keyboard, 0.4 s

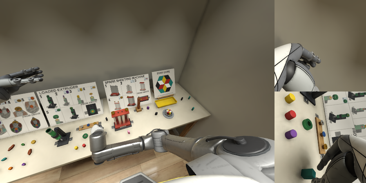R -250 678 302, 23 88 42, -88 0 48, 9, tips 16 33 134, 16 69 135, 7 47 80, -11 44 71. L -438 214 348, 72 1 69, 69 -12 -72, 104, tips 9 10 133, 25 -112 135, 7 -113 135, -11 -113 131. Base. Camera 729, 0 67 74, 100 0 0

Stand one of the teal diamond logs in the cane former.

R> f12 x1
